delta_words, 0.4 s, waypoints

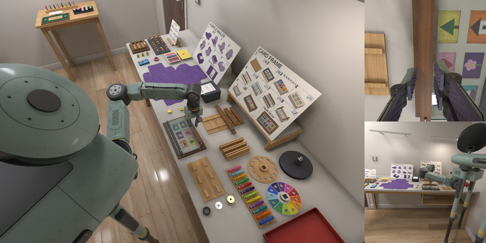R 27 853 671, 0 100 0, -93 0 -38, 26. Base. Camera 920, -3 77 63, 100 4 0

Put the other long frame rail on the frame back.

R right 51 up 28 away 22 open 4 B499500500
